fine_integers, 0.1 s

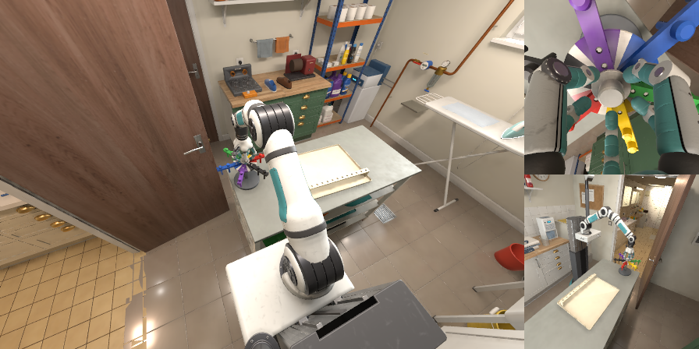R 705 -25 210, 0 0 -100, 99 -16 0, 55, tips 0 -36 146, 33 -11 146, 20 28 147, -21 29 147, -33 -11 146. Base. Camera 14 157 933, 58 -25 -78, -39 -92 0
70504,-2532,21019,23899,20380,30,5460,0,-3586,14626,3334,-1070,14643,2024,2832,14674,-2063,2855,14665,-3345,-1104,14635,0,0,0

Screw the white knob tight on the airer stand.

70494,-2502,23599,23890,20374,41,6018,0,-3834,14621,3588,-1171,14645,2184,3046,14673,-2278,3097,14664,-3584,-1200,14634,2,-19,2
